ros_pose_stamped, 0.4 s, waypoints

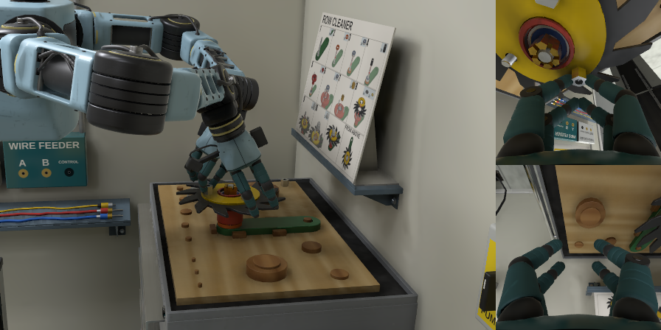R 450 -199 178, 42 0 -91, 0 100 0, 42, tips 19 -29 131, 19 29 131, -19 28 131, -19 -29 131. L 378 49 131, -28 26 -93, -69 -73 0, 13, tips 19 15 130, 19 -14 131, -19 -4 128, -19 6 128. Base. Camera 217 -1198 563, 19 93 -30, 98 -19 4
right_pose: {position: {x: 0.4497, y: -0.1987, z: 0.1779}, orientation: {x: 0.000, y: 0.976, z: -0.002, w: 0.216}}
right_gripper: {position: 0.0418}
right_thumb: {thumb_x: 0.0190, thumb_y: -0.0291, thumb_z: 0.1308}
right_index: {index_x: 0.0186, index_y: 0.0289, index_z: 0.1308}
right_middle: {middle_x: -0.0186, middle_y: 0.0285, middle_z: 0.1308}
right_ring: {ring_x: -0.0186, ring_y: -0.0286, ring_z: 0.1309}
left_pose: {position: {x: 0.3777, y: 0.0487, z: 0.1314}, orientation: {x: -0.912, y: 0.363, z: 0.179, w: 0.070}}
left_gripper: {position: 0.0127}
left_thumb: {thumb_x: 0.0188, thumb_y: 0.0152, thumb_z: 0.1302}
left_index: {index_x: 0.0186, index_y: -0.0137, index_z: 0.1306}
left_middle: {middle_x: -0.0186, middle_y: -0.0042, middle_z: 0.1276}
left_ring: {ring_x: -0.0186, ring_y: 0.0062, ring_z: 0.1278}
base: {forward: 0.0000, left: 0.0000, turn_left: 0.000}

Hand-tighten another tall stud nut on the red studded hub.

right_pose: {position: {x: 0.4495, y: -0.1987, z: 0.1778}, orientation: {x: 0.000, y: 0.976, z: -0.001, w: 0.217}}
right_gripper: {position: 0.0413}
right_thumb: {thumb_x: 0.0191, thumb_y: -0.0284, thumb_z: 0.1307}
right_index: {index_x: 0.0186, index_y: 0.0288, index_z: 0.1304}
right_middle: {middle_x: -0.0186, middle_y: 0.0288, middle_z: 0.1309}
right_ring: {ring_x: -0.0186, ring_y: -0.0289, ring_z: 0.1310}
left_pose: {position: {x: 0.3914, y: 0.0529, z: 0.1317}, orientation: {x: -0.629, y: 0.753, z: 0.122, w: 0.150}}
left_gripper: {position: 0.0000}
left_thumb: {thumb_x: 0.0186, thumb_y: -0.0026, thumb_z: 0.1219}
left_index: {index_x: 0.0186, index_y: 0.0142, index_z: 0.1156}
left_middle: {middle_x: -0.0186, middle_y: 0.0146, middle_z: 0.1164}
left_ring: {ring_x: -0.0186, ring_y: -0.0124, ring_z: 0.1167}
